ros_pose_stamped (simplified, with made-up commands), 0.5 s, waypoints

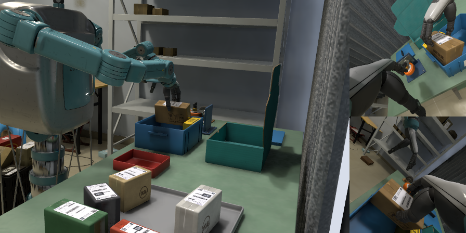R 443 237 949, 7 24 -97, 15 96 25, 52, tips 16 14 124, 21 81 125, 4 81 125. L 360 415 972, 0 0 -100, -100 0 0, 96, tips 15 12 123, 21 -106 124, 4 -106 125. Base. Camera 728 -1153 1229, -19 96 -23, 98 20 5
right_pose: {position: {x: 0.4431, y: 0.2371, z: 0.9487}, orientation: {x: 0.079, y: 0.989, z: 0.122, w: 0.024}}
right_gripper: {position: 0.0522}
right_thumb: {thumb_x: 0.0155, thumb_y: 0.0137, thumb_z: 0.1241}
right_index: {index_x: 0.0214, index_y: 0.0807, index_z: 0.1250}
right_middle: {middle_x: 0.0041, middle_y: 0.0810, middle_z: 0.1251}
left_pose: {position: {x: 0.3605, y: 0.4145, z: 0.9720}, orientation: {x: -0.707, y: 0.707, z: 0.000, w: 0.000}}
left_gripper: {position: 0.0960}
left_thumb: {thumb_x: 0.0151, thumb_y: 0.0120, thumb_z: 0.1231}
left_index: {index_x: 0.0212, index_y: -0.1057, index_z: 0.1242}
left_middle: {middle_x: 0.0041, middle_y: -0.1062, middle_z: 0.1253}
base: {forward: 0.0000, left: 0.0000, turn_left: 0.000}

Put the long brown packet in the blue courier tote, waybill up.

right_pose: {position: {x: 0.4438, y: 0.2382, z: 0.8959}, orientation: {x: 0.078, y: 0.989, z: 0.123, w: 0.024}}
right_gripper: {position: 0.0376}
right_thumb: {thumb_x: 0.0158, thumb_y: 0.0260, thumb_z: 0.1229}
right_index: {index_x: 0.0211, index_y: 0.0732, index_z: 0.1243}
right_middle: {middle_x: 0.0042, middle_y: 0.0760, middle_z: 0.1242}
left_pose: {position: {x: 0.3604, y: 0.4145, z: 0.9717}, orientation: {x: -0.707, y: 0.707, z: 0.000, w: 0.000}}
base: {forward: 0.0000, left: -0.0001, turn_left: 0.000}
